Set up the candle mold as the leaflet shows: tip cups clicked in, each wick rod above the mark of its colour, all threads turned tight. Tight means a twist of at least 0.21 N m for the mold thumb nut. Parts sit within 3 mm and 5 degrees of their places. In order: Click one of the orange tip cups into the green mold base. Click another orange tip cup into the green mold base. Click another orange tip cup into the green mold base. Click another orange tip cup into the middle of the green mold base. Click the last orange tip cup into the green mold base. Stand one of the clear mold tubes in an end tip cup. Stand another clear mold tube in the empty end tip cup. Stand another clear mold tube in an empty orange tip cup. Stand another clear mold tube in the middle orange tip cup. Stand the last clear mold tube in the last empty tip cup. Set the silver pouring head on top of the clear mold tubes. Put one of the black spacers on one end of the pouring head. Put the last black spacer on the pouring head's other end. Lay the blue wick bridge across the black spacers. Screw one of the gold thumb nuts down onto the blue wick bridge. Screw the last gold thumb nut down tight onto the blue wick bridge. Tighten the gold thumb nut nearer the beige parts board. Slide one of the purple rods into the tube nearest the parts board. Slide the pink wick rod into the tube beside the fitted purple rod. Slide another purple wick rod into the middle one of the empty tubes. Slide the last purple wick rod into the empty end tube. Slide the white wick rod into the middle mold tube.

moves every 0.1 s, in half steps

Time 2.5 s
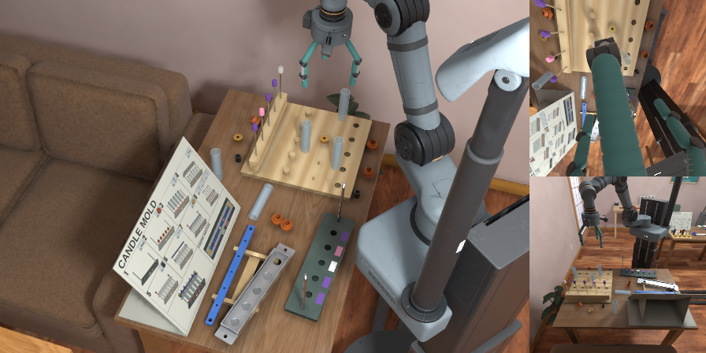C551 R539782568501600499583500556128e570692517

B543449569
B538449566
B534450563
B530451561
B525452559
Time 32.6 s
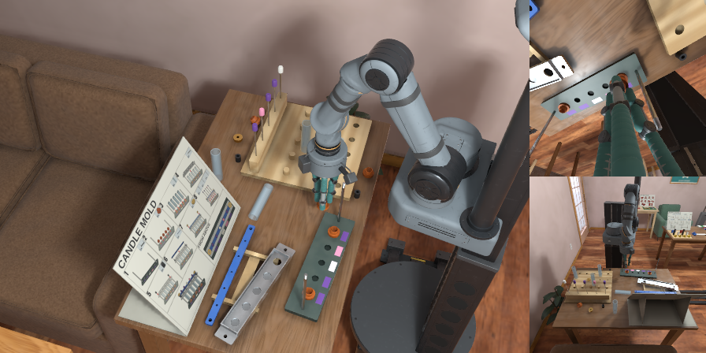C551 R540838502502600491513508599021e562712495

R516538424498476498500
R511552443498486498500
R507564460498494500500
R505560481e470550503
R503546493e479536506
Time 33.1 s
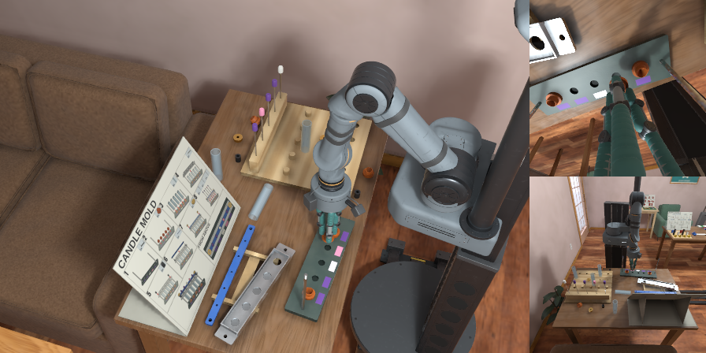C551 R543853488504599491501509600021e554722490

R500524500
R500506500
R500500500
hold
hold
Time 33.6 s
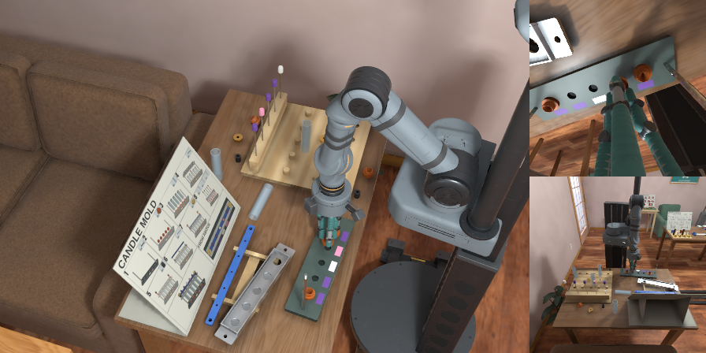C551 R543856488503600491501509600021e553725491

Re488498502
hold
hold
hold
hold
